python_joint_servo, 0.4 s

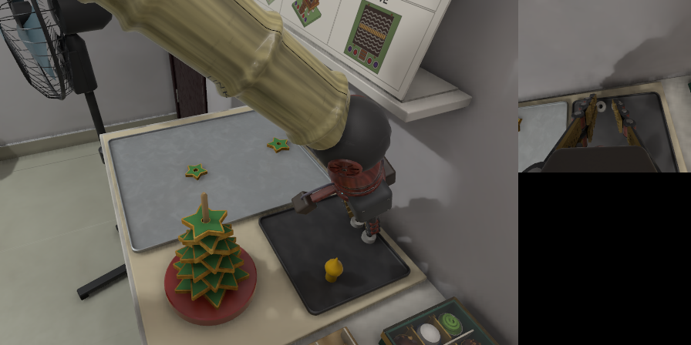R joints 14 43 22 64 36 30 -36, 870 -116 52, 47 19 -86, -4 -97 -23, 32. Torso joints 233. Camera 518 -402 497, 34 68 -65, 91 -41 4
arm.servo_j([0.236, 0.753, 0.386, 1.110, 0.627, 0.523, -0.625])
arm.gripper.move(0.032)
torso.move(0.233)

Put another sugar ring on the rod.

arm.servo_j([0.250, 0.771, 0.353, 1.108, 0.546, 0.608, -0.541])
